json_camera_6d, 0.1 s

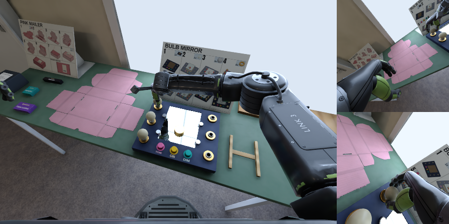R -57 -56 713, 0 62 78, -22 -76 61, 40, tips 14 20 124, 24 74 125, 6 77 125, -10 42 56, -22 42 51. L -482 -20 399, 0 61 79, -19 78 -60, 45, tips 15 -16 125, 24 -77 125, 6 -77 125, -10 -40 66, -22 -39 59. Base. Head 0 52. Camera 612, 0 -62 -79
{"right": {"position": [-0.057, -0.056, 0.713], "rotation": [-0.975, 0.174, -0.141, -0.224, -0.761, 0.609], "gripper": 0.040, "thumb": [0.014, 0.020, 0.124], "index": [0.024, 0.074, 0.125], "middle": [0.006, 0.077, 0.125], "ring": [-0.010, 0.042, 0.056], "little": [-0.022, 0.042, 0.051]}, "left": {"position": [-0.482, -0.020, 0.399], "rotation": [0.982, 0.146, -0.119, -0.188, 0.777, -0.601], "gripper": 0.045, "thumb": [0.015, -0.016, 0.125], "index": [0.024, -0.077, 0.125], "middle": [0.006, -0.077, 0.125], "ring": [-0.010, -0.040, 0.066], "little": [-0.022, -0.039, 0.059]}, "base": [0.000, 0.000, 0.000], "head": [0.000, 0.902]}

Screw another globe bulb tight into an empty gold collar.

{"right": {"position": [-0.053, -0.066, 0.700], "rotation": [-0.975, 0.172, -0.139, -0.222, -0.761, 0.609], "gripper": 0.053, "thumb": [0.014, 0.012, 0.124], "index": [0.023, 0.081, 0.125], "middle": [0.006, 0.083, 0.125], "ring": [-0.010, 0.040, 0.059], "little": [-0.022, 0.041, 0.052]}, "left": {"position": [-0.481, -0.020, 0.399], "rotation": [0.982, 0.145, -0.120, -0.188, 0.777, -0.601], "gripper": 0.045, "thumb": [0.015, -0.017, 0.124], "index": [0.024, -0.077, 0.125], "middle": [0.006, -0.076, 0.125], "ring": [-0.010, -0.041, 0.065], "little": [-0.021, -0.039, 0.059]}, "base": [0.000, 0.000, 0.000], "head": [0.001, 0.901]}
